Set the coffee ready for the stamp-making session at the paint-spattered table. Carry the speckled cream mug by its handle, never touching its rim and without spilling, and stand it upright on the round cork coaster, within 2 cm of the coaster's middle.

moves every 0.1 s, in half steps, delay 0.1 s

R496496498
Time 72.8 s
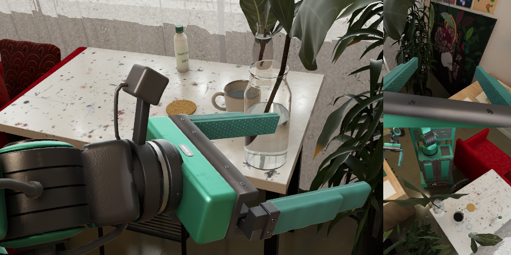C533 R529569344584529545547502412128e385508262

R495498502499498502500
R491502511497494503500
R483506523494486504500
R474508534490478507500
R467512544487474510500
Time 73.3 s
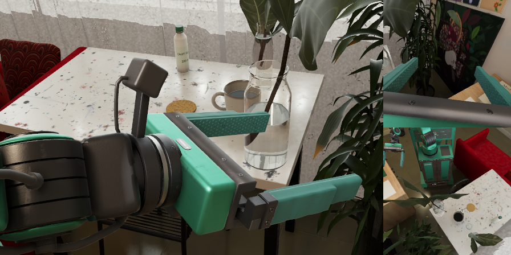C533 R527570348580533550553500415128e385508263

R465516554484470511500
R462518560483468510500
R461518557481468509500
R461520559479468508500
R463518558478470505493
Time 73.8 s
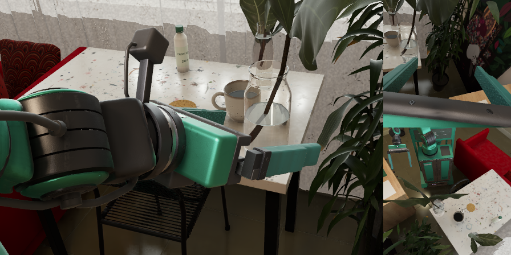C533 R518575363561549563575493434128e389504265

R464518556479470504500
R464520556477470503487
R465522559475470502500
R465522559476472500481
R467522560477472498500
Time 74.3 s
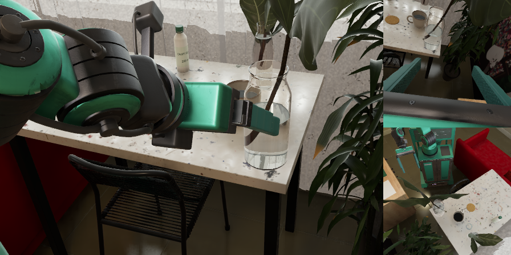C533 R509582379541564564590482460109e399497273

R470522559476472496494
R471522561474472495500
R471522561475474493494
R471524559475474491500e557452608
R472526562475474491494e550452623
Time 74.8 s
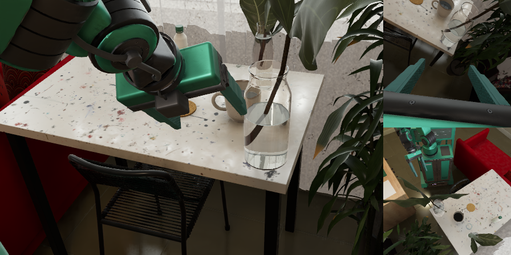C533 R501589396530577556595471489097e410488289

R475526566474476490500e545454636
R477526566474476489494e533456653
R478528565474478489500e515460669
R480530570473478486494e499466690
R484528571474478484500
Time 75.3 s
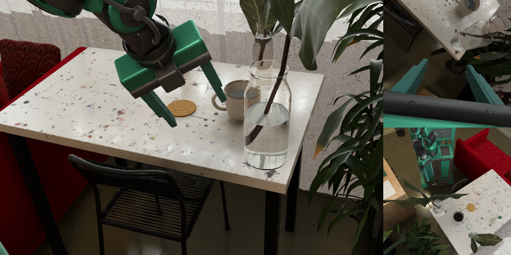C533 R496597414527587542591462518079e416478315

R486530575472480483494
R492532577473482482500
R493534580473482482495
R495532579474484480500
R500532579474484480496e447552698
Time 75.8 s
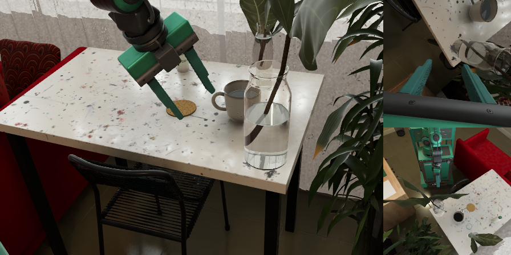C533 R495606435536590525578456544068e408476357

R502530573474484480500e458560674
R502532573474484480500
R500530574474484480500
R502530573473484482500
R502532573473484482500
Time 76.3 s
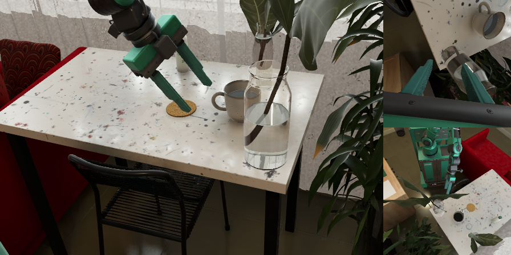C533 R496616456550586509562457566064e394489395

R504530574473484482500
R502530573472482483500e484596611
R502532573472482483500e489600603
R504532574472480483500
R504532574472480485500
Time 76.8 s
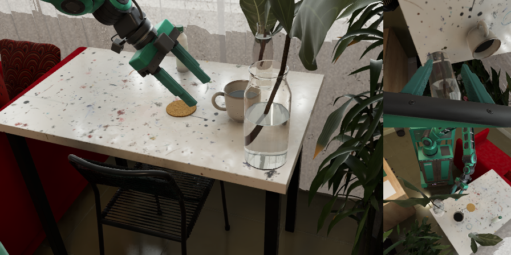C533 R497625476563578496544469584064e384510421

R504534574473480486500
R503534576473480486500
R502534575475480487500
R503532571476480489500
R502528564478482490500
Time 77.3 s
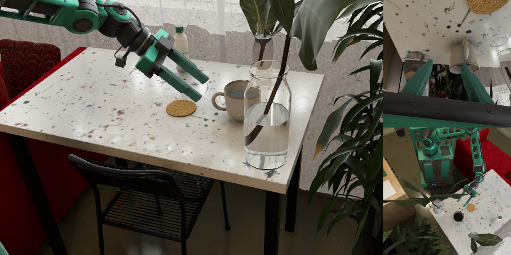C533 R498635497573568490525488596064e378536438

R500524555483484490500
R499518541488488492500
R499510526494492495500
R501504513497496497500
hold
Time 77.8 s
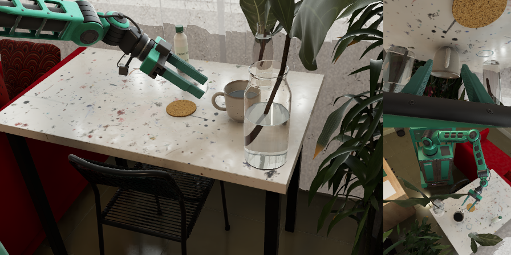C533 R499641508578562489514500599064e378553446

hold
hold
hold
hold
R496496498
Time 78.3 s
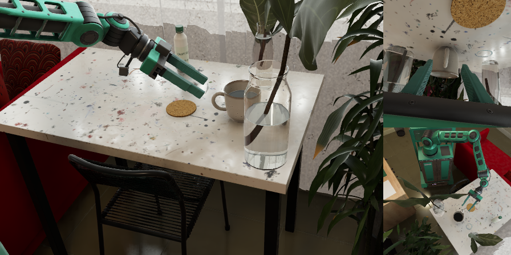C533 R499641509578561489513500599064e377554446

R496494498
hold
R499496497
hold
hold
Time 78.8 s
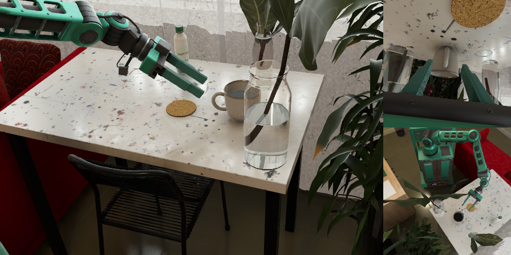C533 R499640509578561489513500599064e377553446

R503506497500500500476
R509518495
R518532493
R526540492
R531542490
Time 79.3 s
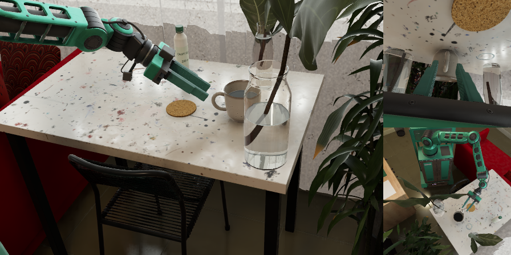C533 R502646508578561489514500599040e379556447

R529540493500498500500
R529532493
R527524494
R519516496
R512508497
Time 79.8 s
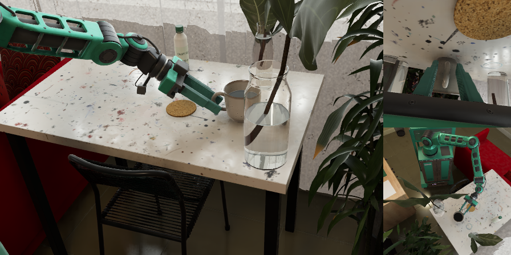C533 R510655506578561490513500599040e385562450

R503502497
hold
hold
R498496499500500500460
hold
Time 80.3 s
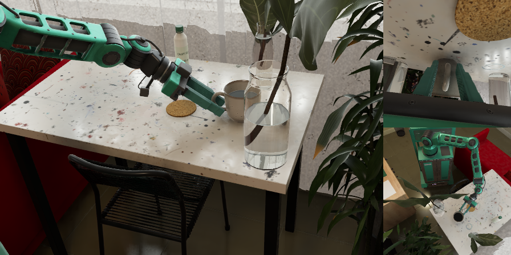C533 R511656506578561490513500599040e386563451

hold
hold
hold
hold
hold
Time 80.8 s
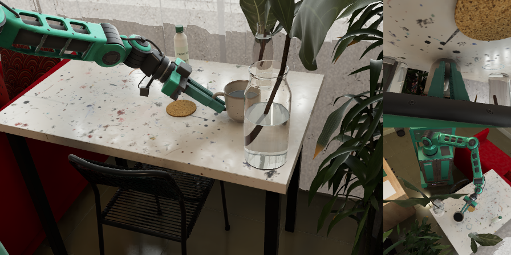C533 R511656506578561490513500599011e386563451

hold
R498490499
R498482499
R499468497
R501458498
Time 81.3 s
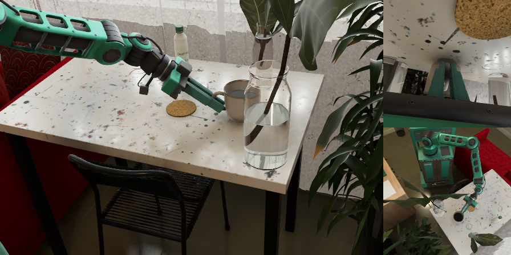C533 R511655506577563490513501599011e387562450

R498458499501500494500
R498468499
R498480499
hold
hold
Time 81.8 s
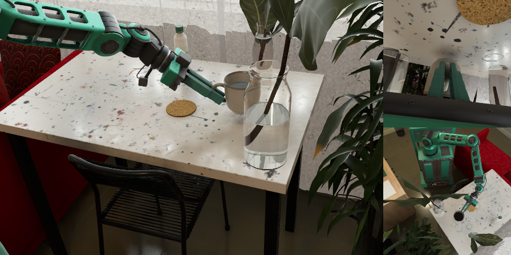C533 R511649506577562490513500599011e386558449

R489492500499496493500
R475492502499492493500
R456492506500486496500
R444490508499480497500
R430490510500476496500e462492487
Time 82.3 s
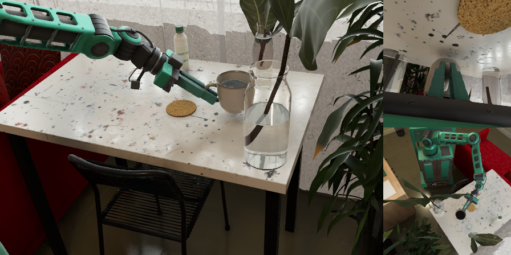C533 R505649507578562496505500600011e380557448

R420492513500474496500e455490484
R417492515500472496500e448496484
R417494514499470497500e448502484
R420496513499472497500e455506484
R424500512500474496500e460510487
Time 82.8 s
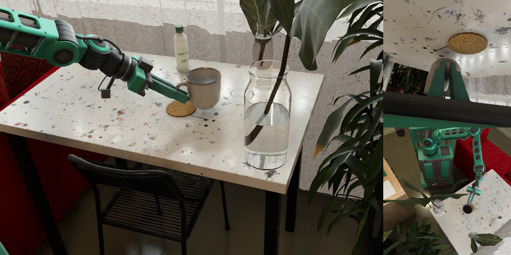C533 R484649511576562518477500597011e364549440

R436504511500478496500e470516493
R448508510502480496500e478520499
R464510506502486496500e490526507
R477510503502492496500e499530513
R489506500e506530516
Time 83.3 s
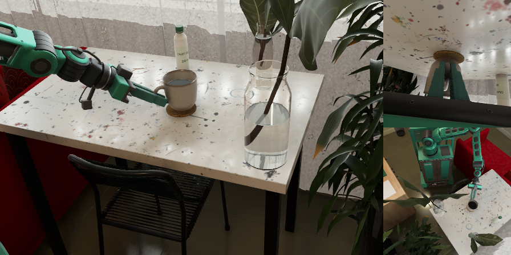C533 R470653514572562531460501591011e354548435

R496506498e510530517
R499502497e510530517
R499498497e511528516
R496498498e512524516
Re515520515
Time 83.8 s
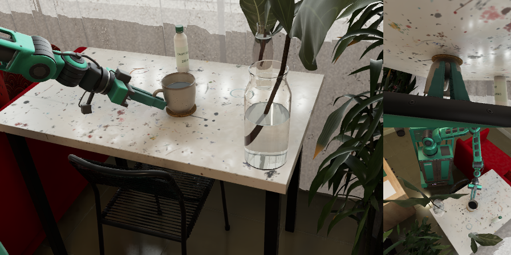C533 R469655514572561532459500591011e353550435

Re515520515
Re515520515
Re515520515
Re515520515
R499494497502500496500
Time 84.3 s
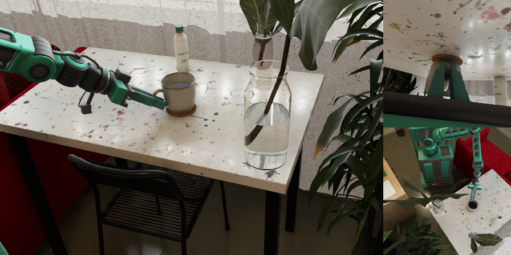C533 R469655514572561532459500591011e353550435

hold
hold
hold
R499494497
hold
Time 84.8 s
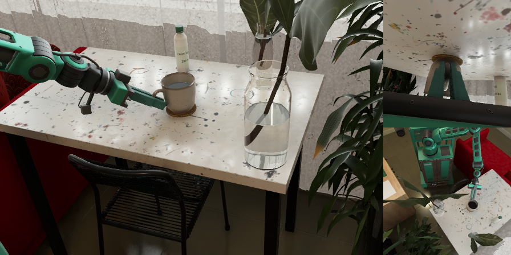C533 R469655514572561532459500591011e352551435

hold
hold
R498494499502500496540
R498498499500500500540
R498498499500500500540
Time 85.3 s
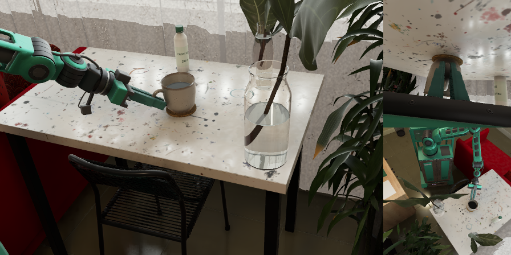C533 R469655514573561532459500591011e352551435

R498498499501500498540
R498498499501500498516
R499498497
hold
hold
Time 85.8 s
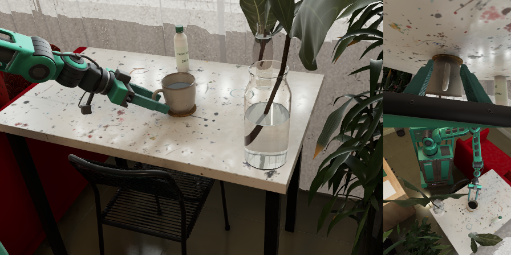C533 R469655514573561532459500591060e352551435

hold
R493492497499498502500
R485486495
R474472490499500502500
R463460484
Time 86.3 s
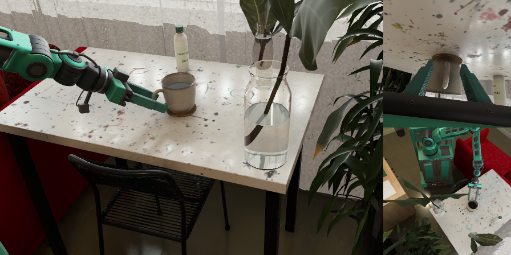C533 R467653513572562533459500591060e352549434

R457450479
R452450479
R460458482
R473468488
R484480491
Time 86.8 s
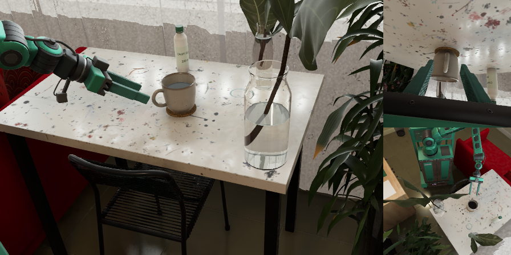C533 R457642509571562532459500591060e345539424

hold
hold
R498498499
hold
hold
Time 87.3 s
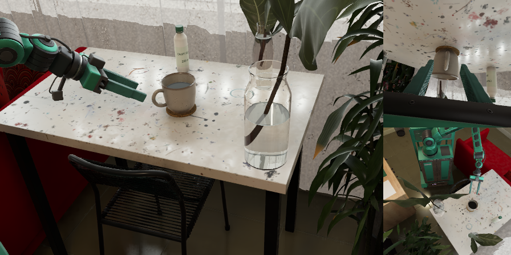C533 R455640508572562532459500591060e343537422

hold
hold
hold
hold
hold
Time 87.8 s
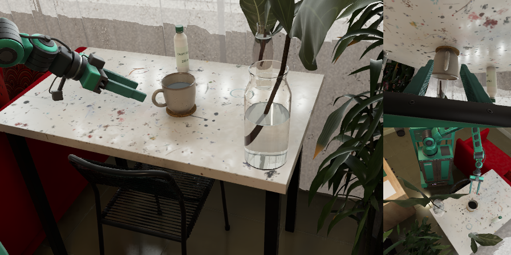C533 R455640508572562532459500591060e343537422

hold
hold
hold
hold
hold
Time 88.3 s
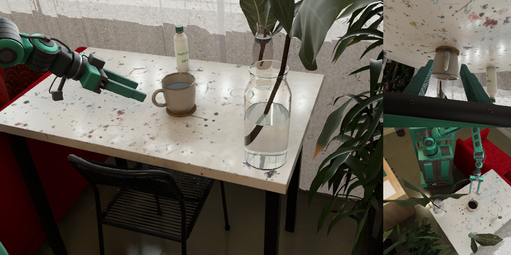C533 R455640508572562532459500591060e343537422

hold
hold
hold
hold
hold
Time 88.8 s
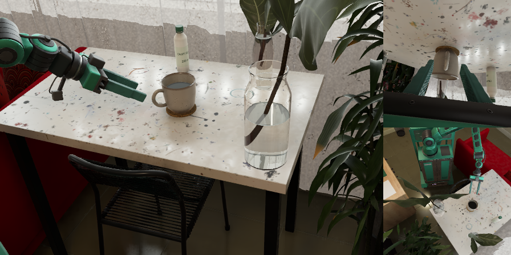C533 R455640508572562532459500591060e343537422

done
